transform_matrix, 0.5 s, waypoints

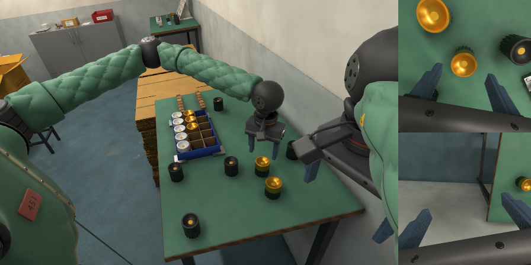R 654 -380 318, 0 0 -100, 0 100 0, 110. L 778 -56 105, 0 0 -100, -49 87 0, 68. Base. Camera 395 -490 638, 29 74 -61, 89 -44 -12
right matrix: -1.000 0.001 -0.003 0.654 0.001 1.000 0.000 -0.380 0.003 0.000 -1.000 0.318; gripper: 0.110
left matrix: -0.870 -0.494 -0.003 0.778 -0.494 0.870 0.002 -0.056 0.002 0.004 -1.000 0.105; gripper: 0.068
base: 0.000 0.000 0.000

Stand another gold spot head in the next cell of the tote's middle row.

right matrix: -1.000 0.001 -0.002 0.654 0.001 1.000 0.000 -0.380 0.002 0.000 -1.000 0.319
left matrix: -0.869 -0.494 0.000 0.780 -0.494 0.869 0.000 -0.054 0.000 0.000 -1.000 0.058
